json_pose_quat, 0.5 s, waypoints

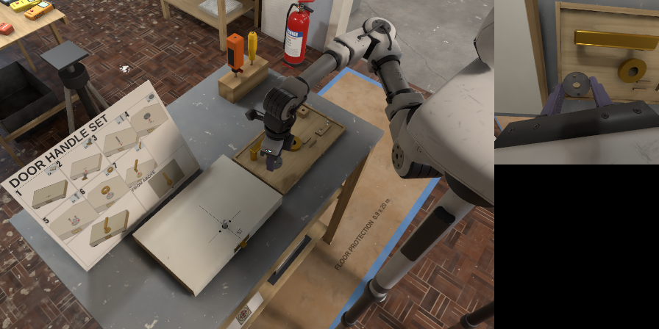R 535 177 71, 1 0 -100, 44 -90 0, 48. Base. Camera 92 652 926, 45 -38 -81, -64 -77 0
{"arm": {"position": [0.535, 0.177, 0.071], "rotation": [0.000, 0.974, 0.227, 0.003], "gripper": 0.048}, "base": [0.000, 0.000, 0.000]}

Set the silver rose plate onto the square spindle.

{"arm": {"position": [0.502, 0.286, 0.105], "rotation": [0.001, 0.860, 0.511, 0.002], "gripper": 0.038}, "base": [-0.001, 0.000, 0.000]}
